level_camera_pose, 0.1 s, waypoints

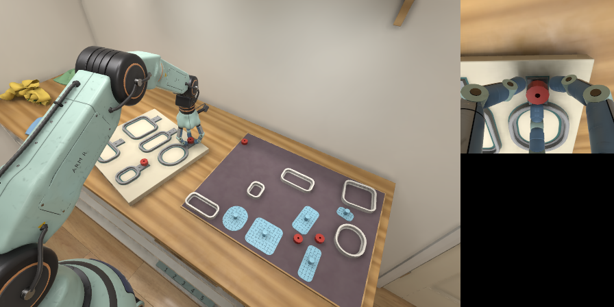R -140 679 723, -1 100 0, 27 0 -96, 33, tips 0 -24 146, 22 13 147, -21 12 147. Base. Camera 1551, 3 72 69, 100 -4 0
R465670431499600500527500404033t500500500i500500500m500500500 B500500500

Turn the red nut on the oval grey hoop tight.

R465670431500600500568500426033t500499501i499500500m499501500
